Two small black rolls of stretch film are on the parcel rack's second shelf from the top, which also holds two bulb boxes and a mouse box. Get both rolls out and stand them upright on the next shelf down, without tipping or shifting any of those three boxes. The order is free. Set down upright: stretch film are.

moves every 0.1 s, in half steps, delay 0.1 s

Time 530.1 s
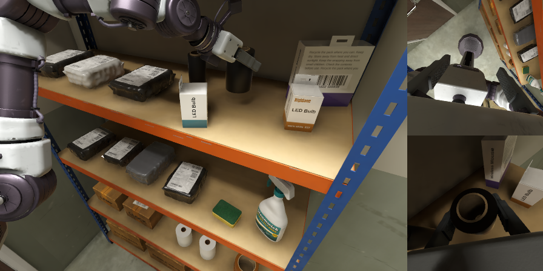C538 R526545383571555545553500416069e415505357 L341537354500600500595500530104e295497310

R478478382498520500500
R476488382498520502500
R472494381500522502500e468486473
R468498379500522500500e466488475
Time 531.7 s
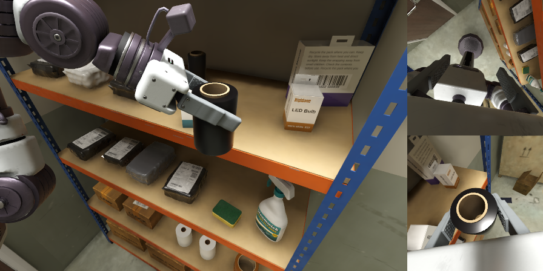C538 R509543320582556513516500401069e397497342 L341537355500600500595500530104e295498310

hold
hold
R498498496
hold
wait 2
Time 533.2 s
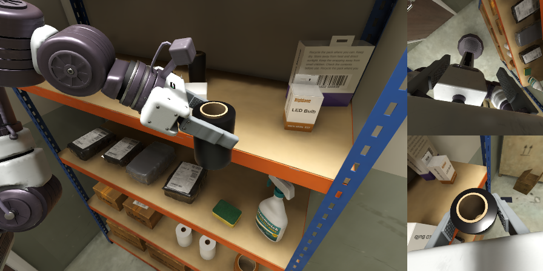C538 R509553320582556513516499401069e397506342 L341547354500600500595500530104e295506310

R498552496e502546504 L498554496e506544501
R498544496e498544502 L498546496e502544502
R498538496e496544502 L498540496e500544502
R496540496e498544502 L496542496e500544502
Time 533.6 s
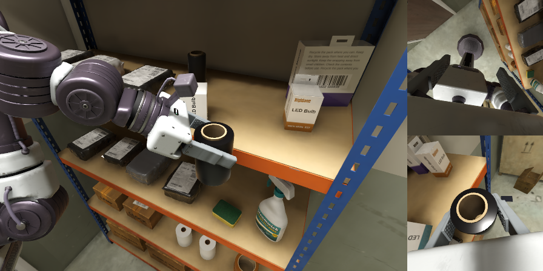C538 R509563320582556513516499401069e398515342 L341558354500600500595500530104e296515310

R496542496e500544504 L496544496e502544502
R498540496e498544504 L498542496e500544502
R498540496e498546502 L498542498e500546502
R498544498e498546502 L498544498e500546502
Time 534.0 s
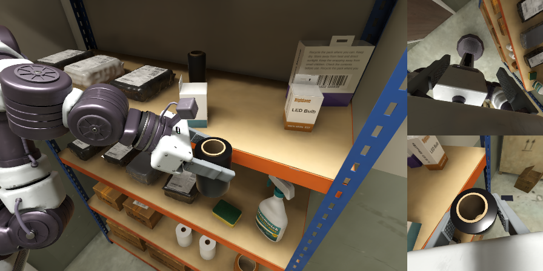C538 R509572320582556513516499401069e398524342 L341567354500600500595500530104e296524310

R498540498e498544504 L498542496e500544504
R496538496e498544504 L498542496e500544502
R496540496e498544502 L496544496e500544502
R498542496e498544502 L496542496e500544502
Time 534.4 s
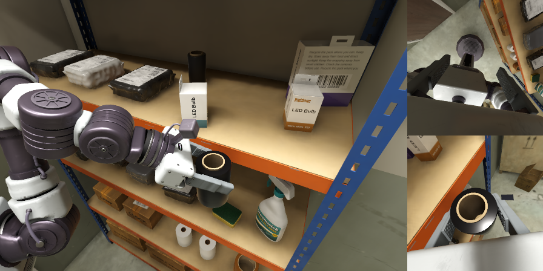C538 R509582320582556513516499401069e398533343 L341576354500600500595500530104e296533310

R498540496e498544502 L498540496e500544502
R498542496e498546504 L498544498e502544502
R498540498e498546504 L498544498e502546502
R498542498e498546504 L498544496e500546502
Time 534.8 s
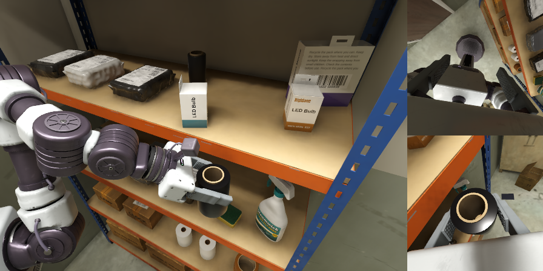C538 R509591320582556513516500401069e398542342 L341585354500600500595500530104e296542310

R496540496e498546502 L498542496e500546502
R496544496e498546502 L498544496e500546502
R498544496e498546502 L498546496e502546502
R498542496e498546502 L498544496e500546502
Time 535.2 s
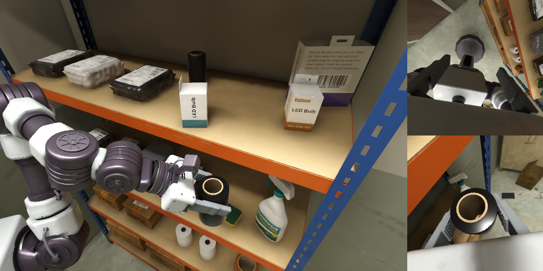C538 R509600320582556513516500401069e398552342 L341594354500600500595500530104e296552310

R498540496e498546502 L498542498e500546502
R498540498e498546504 L496542498e500546502
R498546498e498546504 L496548498e502546502
R498544498e498546504 L498546496e502546502
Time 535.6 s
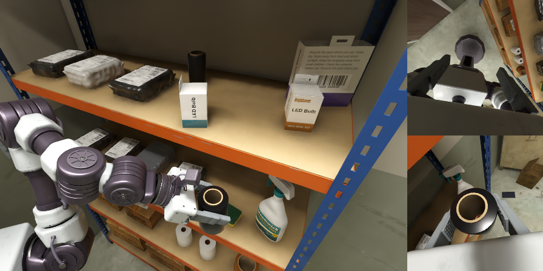C538 R509609320582556513516499401069e398561342 L341604354500600500595500530104e296561310

R498540496e498544502 L498542496e500544502
R498540496e498544502 L498542496e500544502
R496542496e498544502 L498542496e500544502
R496540498e498544504 L498542498e500544504
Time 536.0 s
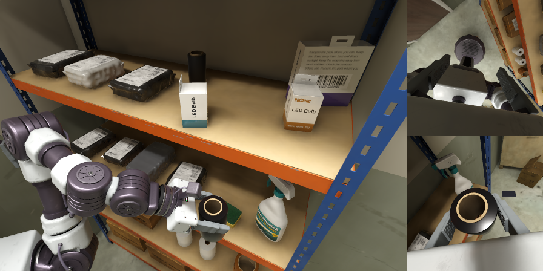C538 R509619320582556513516499401069e398571342 L341613354500600500595500530104e296571310

R498540498e498544504 L498542498e500544502
R498540496e498544502 L498542498e500544502
R498540496e498544502 L498542496e500544502
R498538496e498544502 L498540496e498546502
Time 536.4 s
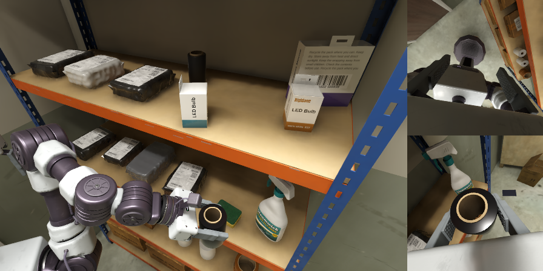C538 R509628320582556513516499401069e398580342 L341622354500600500595500530104e296579310

R498532498e496544502 L498534496e496546504
R498524498e494538499 L498526498e496540504
R498516498e496526502 L496518498e498528504
R498510496e498514502 L498512498e500514502
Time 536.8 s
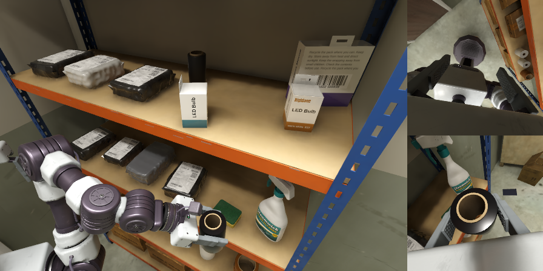C538 R509634320582556513516500401069e397588342 L341629354500600500595500530104e295589310

hold
hold
hold
hold
R504502520500494498500
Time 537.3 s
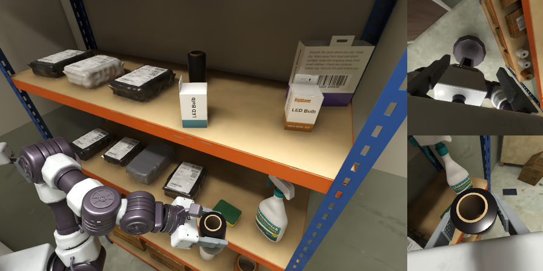C538 R509636320582556513516500401069e397590342 L341630354500600500595500530104e295590310

R514508545502486498500
R528516575502476500500
R534518593500470500500
R537522606500466500500 L498498496
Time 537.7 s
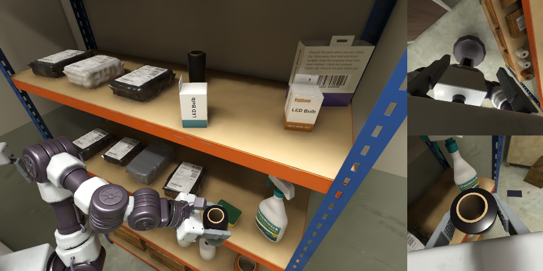C538 R512637329581555521525500403069e400590342 L341630354500600500595500530104e295590311

R535522611500462500500
R533524613502460500500e564506507
R531524611502460498500e573514518
R529526605500460498500e575518516
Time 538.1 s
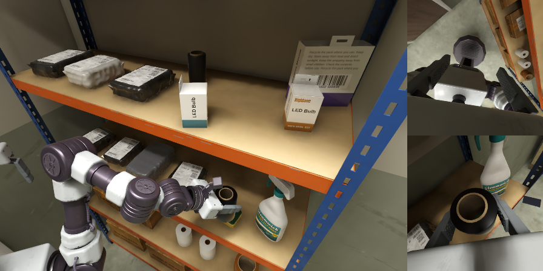C538 R520643352573556540549500413069e412591344 L341630354500600500595500530104e295590310

R528526601500460498500e579524519
R524526594502460498500e581526511
R522528592504460498500
R522534594506460499500
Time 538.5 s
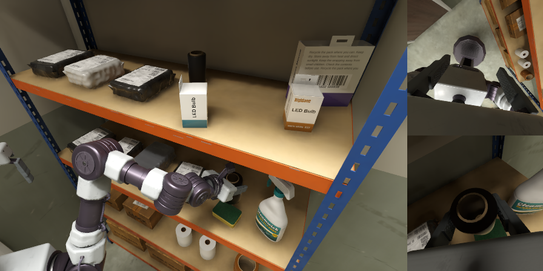C538 R526649374559556559571499429069e428595348 L341630354500600500595500530104e295590310

R522538596506462501500
R520538600504468500500
R516532598502476500500
R511524585498484498500
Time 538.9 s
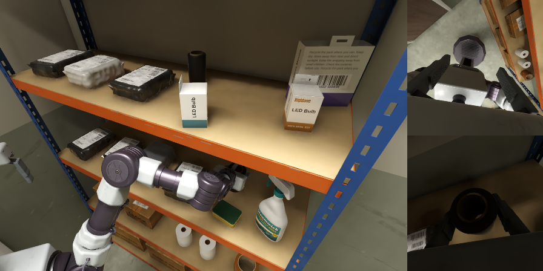C538 R531657394541554574587502450069e444602347 L341630354500600500595500530104e295590310

R505518565496492498500
R501516538498496498500e511530537
R500520518e509528533
R502522504500500500500
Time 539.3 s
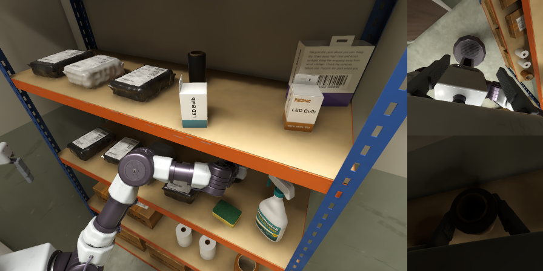C538 R532662409535555576591500458069e449608353 L341630354500600500595500530104e295590310

R500518500
R498510496
hold
hold
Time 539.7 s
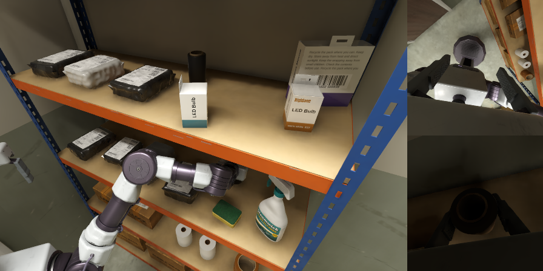C538 R533666410535555576591500458069e450611356 L341630354500600500595500530104e295590310

hold
R500504498500500502522 L500500498
hold
R498502498500500500500
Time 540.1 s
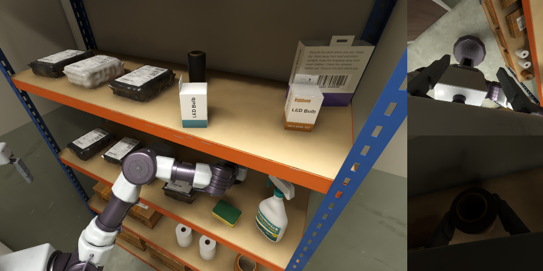C538 R533666410535555576591500458072e450611356 L341630354500600500595500530104e295590310

hold
hold
hold
R499498494
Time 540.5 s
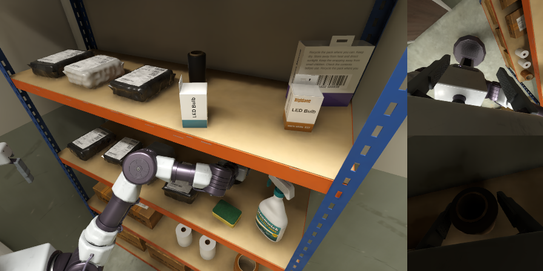C538 R532667410535555576591500458091e450611356 L341630354500600500595500530104e295590310

R492500479500504500500
R483500462500508502500
R472498447498512502500
R467498437496512502500
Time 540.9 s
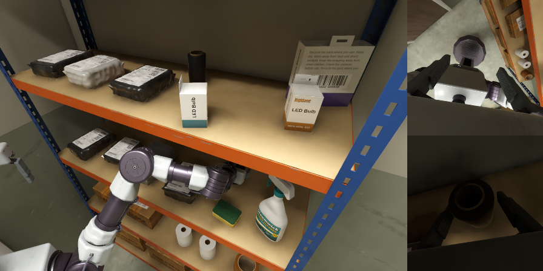C538 R531667405538556574589501454091e448610356 L341630354500600500595500530104e295590310

R456494424492514499500
R447492411486514499500
R438484406478512496500
R434476406474510496513e420466499
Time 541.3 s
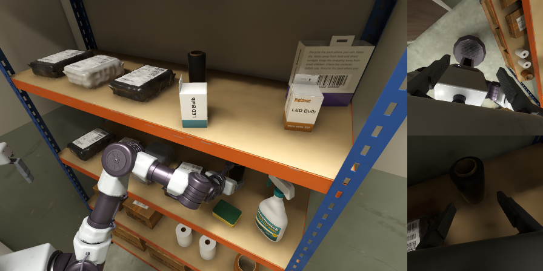C538 R521666389545560566584496446091e437604357 L341630354500600500595500530104e295590310

R433472410472506498500e418466491
R432470408470504499500
R432470406472502502500
R429468410476500502500
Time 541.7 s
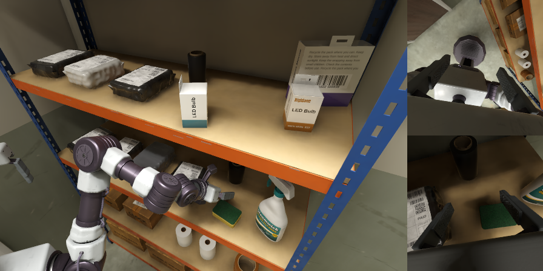C538 R508661371550570551581483444104e421598356 L341630354500600500595500530104e295590310

R427470414482500502500
R425470415486500503500
R425470419496498504500e440474449
R424470423508498505500e433464414
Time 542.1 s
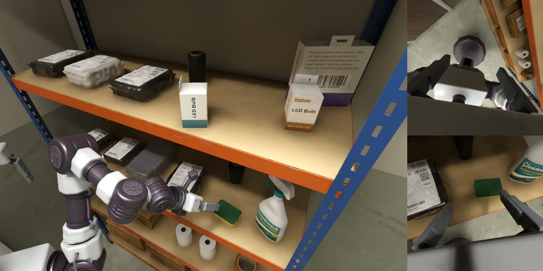C538 R493654353549576543581478446104e407594352 L341630354500600500595500530104e295590310

R428472432520496506500e439466396
R435474442526496504500e452474402
R453480460524496504500
R470488477518498502500
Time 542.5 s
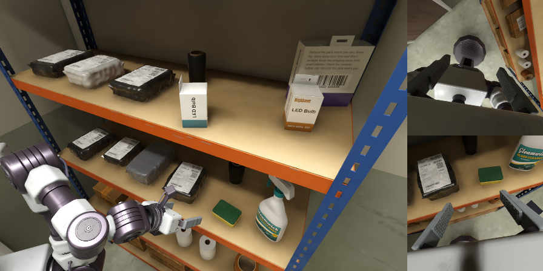C538 R479649341546569555583488446104e395587333 L341630354500600500595500530104e295590310

R485494491
R494498496
hold
hold
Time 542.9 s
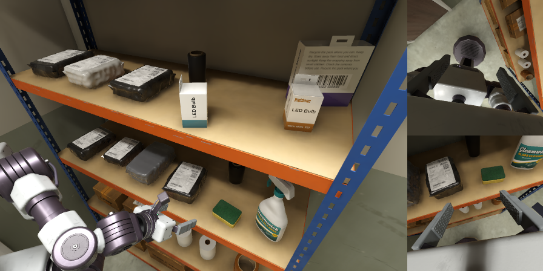C538 R476648339546567559584491446104e392586326 L341630354500600500595500530104e295590311

hold
hold
hold
R500498498
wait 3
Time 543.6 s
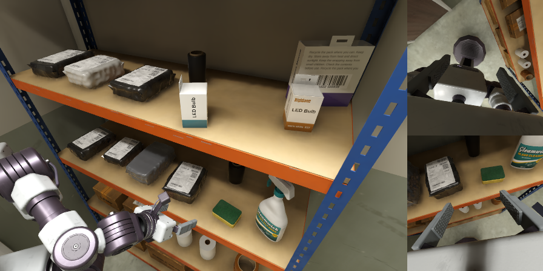C538 R477648339545567559584491446104e393586326 L341630354500600500595500530104e295590310

R498496498 L498496498
R498488498e502490498 L498488498e500492502
R498478498e502478498 L498478496e500478500
R500466498e502464498 L500466496e502466500
R500456496e500458500 L500456496e500460502
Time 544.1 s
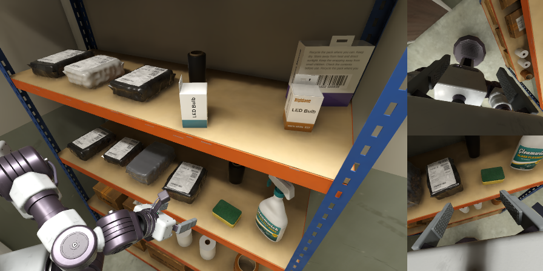C538 R477646339545567559584491446104e393584326 L341628354500600500595500530104e295588311

R498446498e498456500 L498448498e498458504
R498442498e496456500 L498444498e496458504
R498446498e498456500 L498448498e498458502
R498454498e502456498 L498454498e500458502
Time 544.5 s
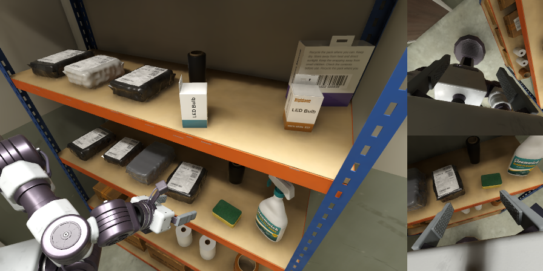C538 R477636339545567559584491446104e392575326 L341617354500600500595500530104e294580311

R498456498e502456500 L498456498e500456500
R500456496e502454500 L498454496e500456500
R498454496e502456500 L498454496e500456500
R498456498e502456500 L498456496e500456500
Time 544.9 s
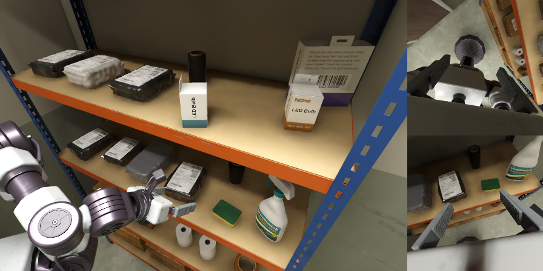C538 R477626339545567559584491446104e392566326 L341608354500600500595500530104e294570311

R498456498e500456500 L498456498e502456500
R498456498e502456500 L498456498e502456502
R498454498e502456500 L500454498e500456502
R498454496e500456500 L500454496e500456502
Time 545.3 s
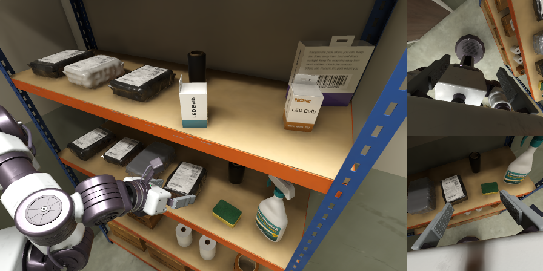C538 R477617339545567559584491446104e392557326 L341599354500600500595500530104e294561311

R500456496e502456498 L498456496e500456500
R500456496e502456500 L498458496e500456500
R498456498e502456500 L498456498e500456500
R498452498e500456500 L498454498e500456502
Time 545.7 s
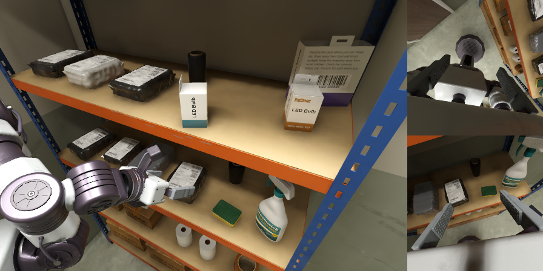C538 R477608339545567559584491446104e392548326 L341590354500600500595500530104e294552311

R498456498e500456500 L498456498e500456500
R498464498e504456502 L498464496e504456498
R498476498e506464503 L498476496e504464496
R498486496e504482502 L498488496e502482498
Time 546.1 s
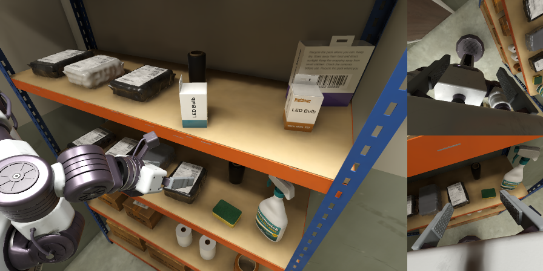C538 R477600339545567559584491446104e393539326 L341581354500600500595500530104e295543311

hold
R498498498
L498498498
hold
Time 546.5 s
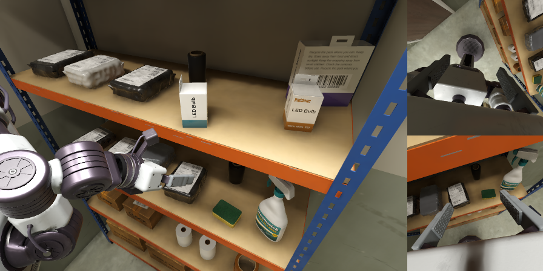C538 R477598339545567559584491446104e393536326 L341580354500600500595500530104e295540310

hold
R499486494497504506486
R499472492493512509500
R497458492487520513500
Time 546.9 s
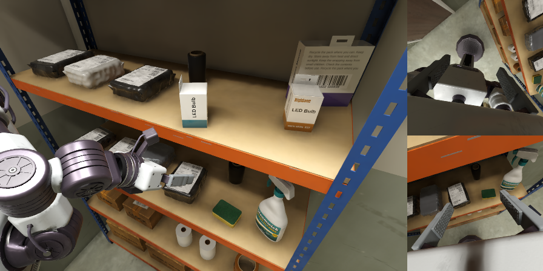C538 R477598339545568558583492445102e393536327 L341580354500600500595500530104e295540310

R495450492485526515500
R495442492487532515500
R495438492491534513500
R495434494497536512500
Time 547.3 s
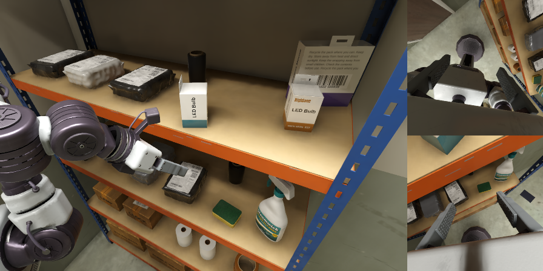C538 R476588338547577543573494432090e387539333 L341580355500600500595500530104e295540310

R494436497501538512500
R493438509505538512500
R494444524507536513500
R492454547511534513500
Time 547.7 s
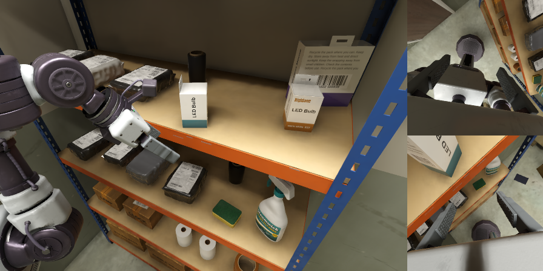C538 R475575338549582529552499415090e384539333 L341580354500600500595500530104e295540310

R488464569513532515500
R482474591515524515500
R479480605519514512500
R478482615524502506500
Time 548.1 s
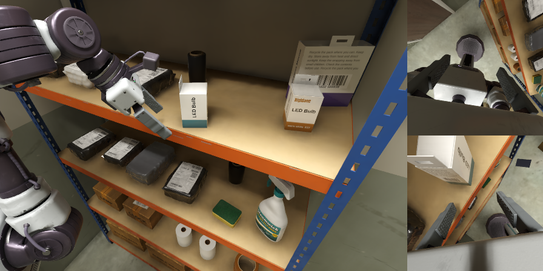C538 R473567352546585525532510406090e385538329 L341580354500600500595500530104e295540310

R482478617528492500500
R492474618531482495500
R505474609529476488500
R520474598524474480500
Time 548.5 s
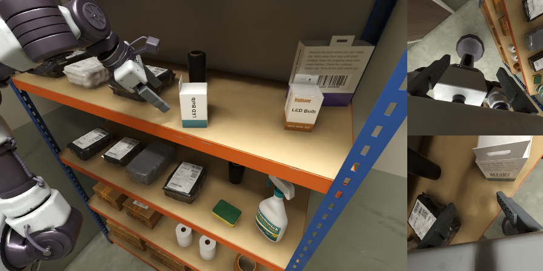C538 R469563377544580541535527410090e387538330 L341580354500600500595500530104e295540310

R531476587518474473500
R536480575513476469500
R537482565507478466500
R534484553501482462500
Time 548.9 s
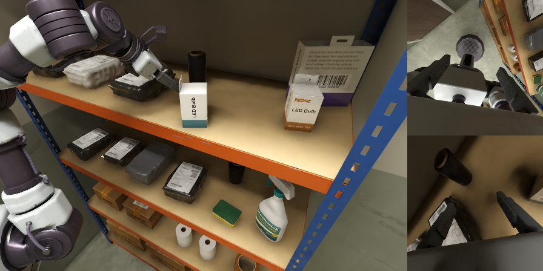C538 R474559396546567558555530422090e389539337 L341580354500600500595500530104e295540310

R530484547497484462500
R527484540495488461500
R523486534495490465500
R516488523496492472500
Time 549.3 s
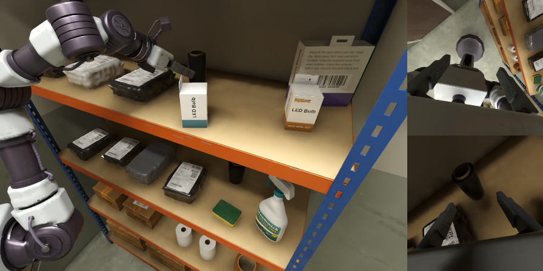C538 R481556407555555563569513429090e388543346 L341580354500600500595500530104e295540310

R511490515498496480500
R504494504499498490500
R500496498
hold
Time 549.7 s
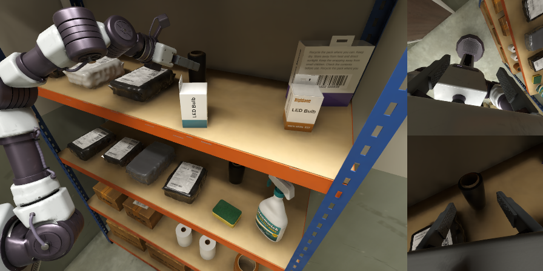C538 R483555412560548564573500432090e387545351 L341580354500600500595500530104e295540310

hold
hold
R509506511
R520514526
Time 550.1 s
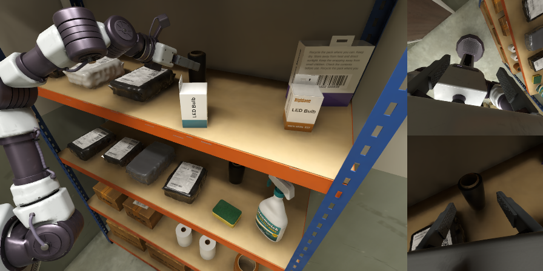C538 R484554412560548564573500432090e387545351 L341580354500600500595500530104e295540310

R533524539
R540526546
R539524539
R530518531502500498500
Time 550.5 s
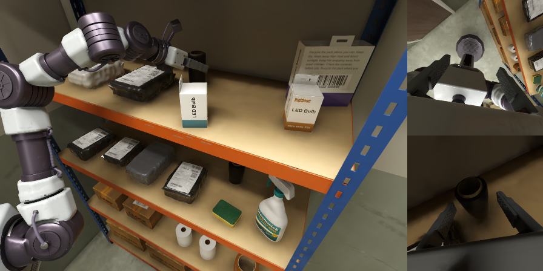C538 R491560421560548564573500432090e393547356 L341580355500600500595500530104e295540310

R522512522
R517508515
R509504509
hold
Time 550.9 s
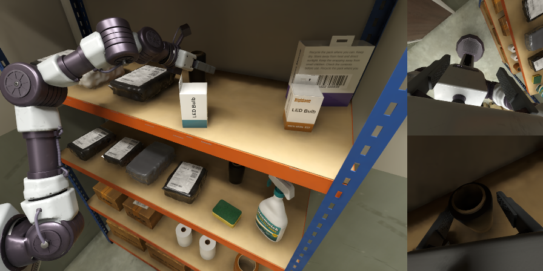C538 R496563426560547564573500431090e398549361 L341580354500600500595500530104e295540310

hold
R496496496500500500460
R496496496500500500460e498498496
R498496496500500500460
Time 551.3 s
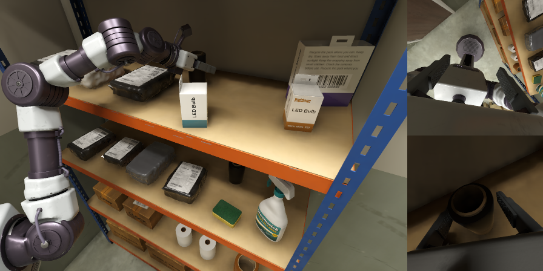C538 R496563426560547564573500431087e398549361 L341580354500600500595500530104e295540310

R499498494500502500460
R498500496500500500460
R498498498500500500460
R498498498500500500460
